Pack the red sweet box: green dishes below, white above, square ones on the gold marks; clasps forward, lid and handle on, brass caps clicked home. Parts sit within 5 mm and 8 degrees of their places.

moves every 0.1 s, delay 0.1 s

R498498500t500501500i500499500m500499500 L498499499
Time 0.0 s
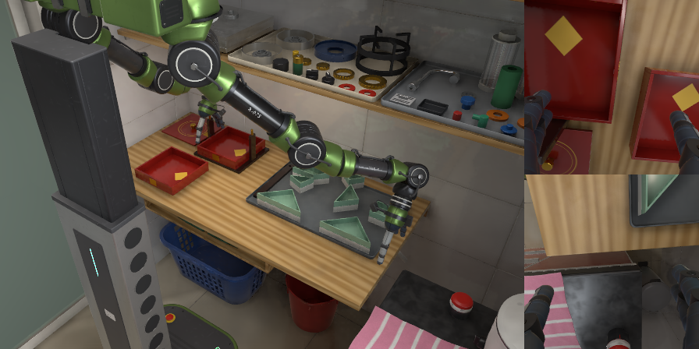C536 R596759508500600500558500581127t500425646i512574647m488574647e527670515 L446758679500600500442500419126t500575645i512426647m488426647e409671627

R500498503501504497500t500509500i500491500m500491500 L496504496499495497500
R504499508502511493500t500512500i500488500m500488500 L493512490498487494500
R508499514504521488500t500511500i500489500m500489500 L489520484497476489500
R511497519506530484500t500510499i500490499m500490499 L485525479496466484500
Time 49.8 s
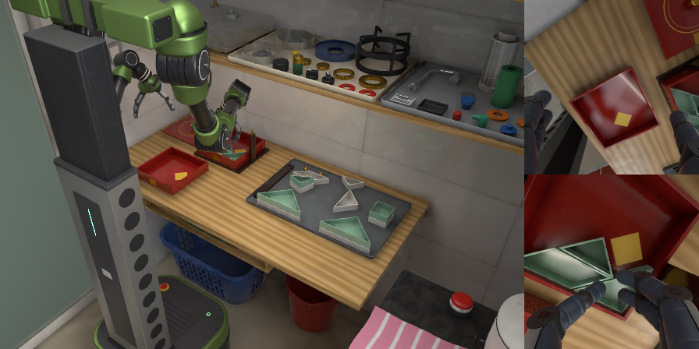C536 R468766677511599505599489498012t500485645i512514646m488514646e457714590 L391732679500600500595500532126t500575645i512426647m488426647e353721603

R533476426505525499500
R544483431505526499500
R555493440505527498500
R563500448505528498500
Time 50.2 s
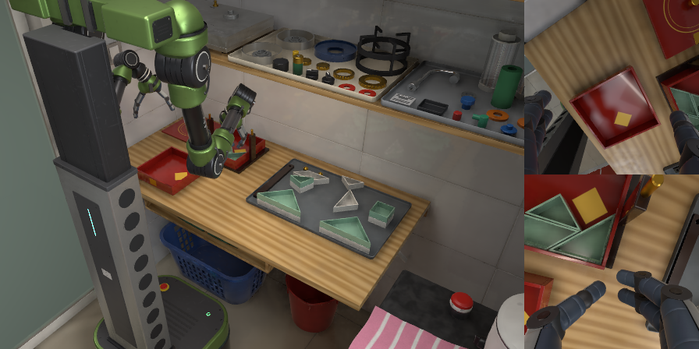C536 R476758654513599508595490471012t500485645i512514646m488514646e453721567 L391732679500600500595500532126t500575645i512426647m488426647e353721603

R570508457505528497500
R574513464505527496500
R577516468505526495500
R577518469505526495500
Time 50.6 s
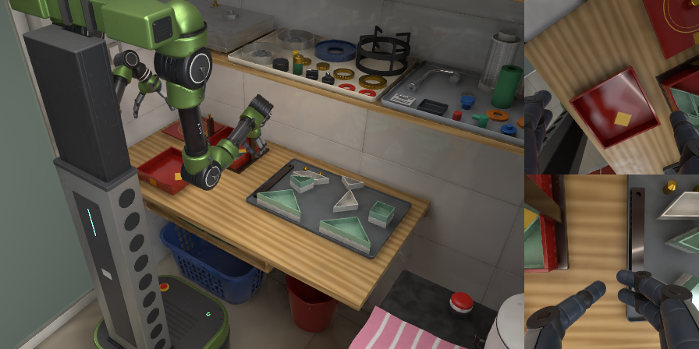C536 R496759639518598509582490444012t500485645i512514646m488514646e450722557 L391732679500600500595500532126t500575645i512426647m488426647e353721603

R576518469504524495500
R574517469504523495500
R567516471503519496500
R559514473502516496500
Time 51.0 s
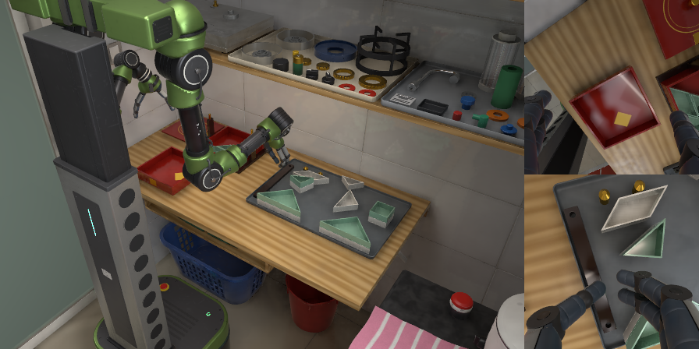C536 R520764629524597508565490424012t500485645i512514646m488514646e452722557 L391732679500600500595500532126t500575645i512426647m488426647e353721603

R548511477501511497500
R537509481501507498500
R524505487
hold
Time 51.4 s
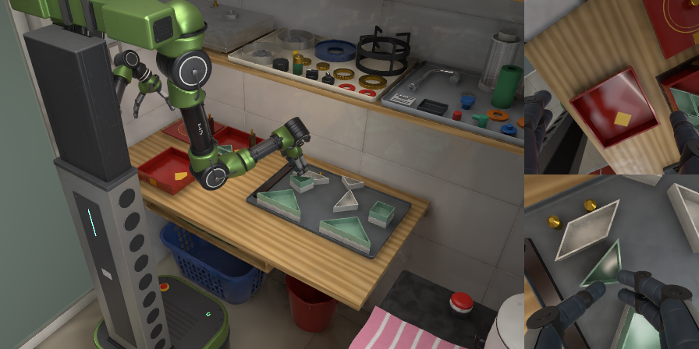C536 R537768621528596506553490416012t500485645i512514646m488514646e457722558 L391732679500600500595500532126t500575645i512426647m488426647e353721603

hold
hold
hold
hold
R499512500
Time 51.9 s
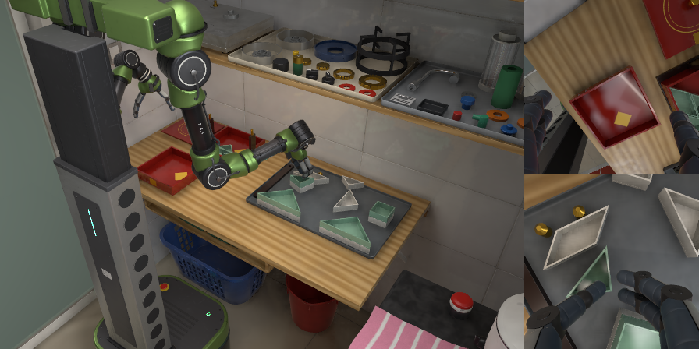C536 R540769619528596506552490415012t500485645i512514646m488514646e458721559 L391732679500600500595500532126t500575645i512426647m488426647e353721603

R499524500
R499533499
R499531499
R499522499
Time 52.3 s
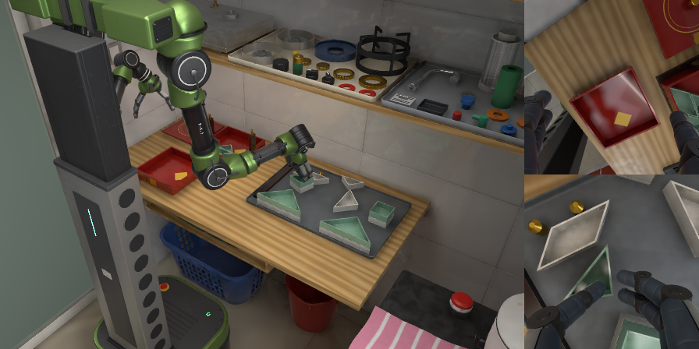C536 R540775620528596506552490415012t500485645i512514646m488514646e458721559 L391732679500600500595500532126t500575645i512426647m488426647e353721603

hold
hold
hold
hold
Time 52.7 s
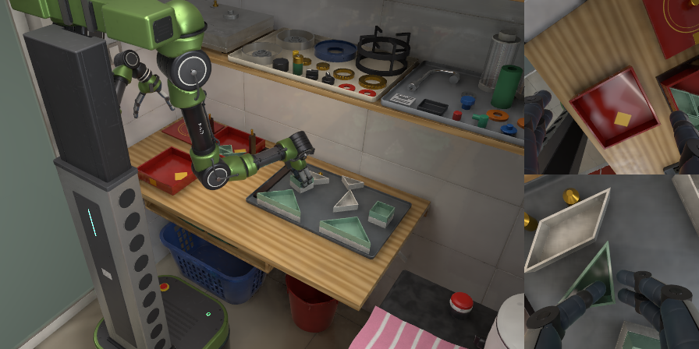C536 R540780620529596506552490415012t500485645i512514646m488514646e458721559 L391731679500600500595500532126t500575645i512426647m488426647e353721603

hold
hold
Rt500504500i500495500m500496500
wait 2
Rt500504500i500495500m500496500
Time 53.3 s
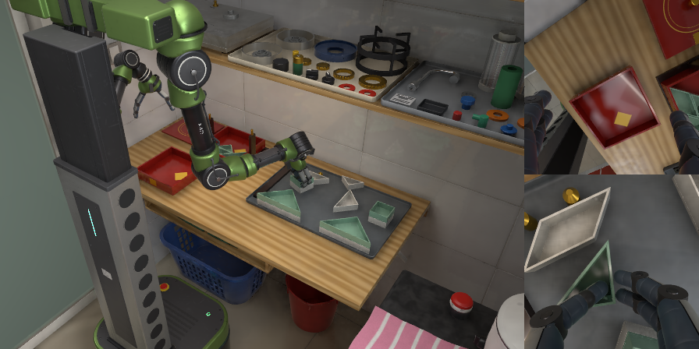C536 R540781620529596506552490415006t500488645i512510647m488511646e458721559 L391732679500600500595500532126t500575645i512426647m488426647e353721603

Rt500504500i500495500m500496500
Rt500504500i500495500
Rt500499500i500500499m500496500
Rt500508496i500493496m500494497
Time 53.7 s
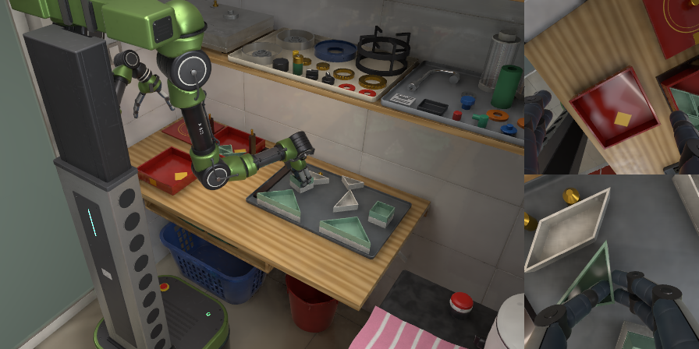C536 R540781620529596506552490415000t500490646i512508647m488508646e458721559 L391732679500600500595500532126t500575645i512426647m488426647e353721603

Rt500518491i500486493m500487494
Rt500525485i500480490m500483490
Rm500483491
hold
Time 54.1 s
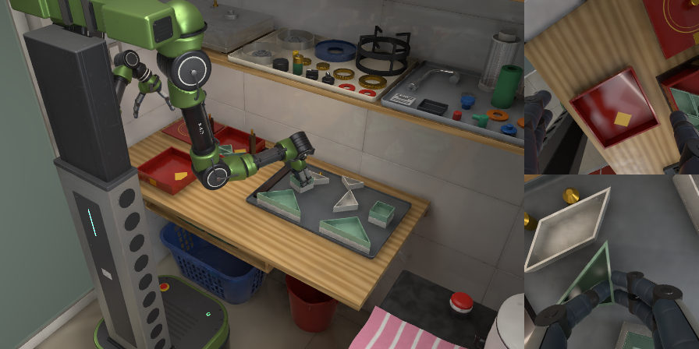C536 R540781620529596506552490415000t500492644i512506646m488506646e458721559 L391732679500600500595500532126t500575645i512426647m488426647e353721603

Rt500522487
hold
R500494499
R500485499
R500476499
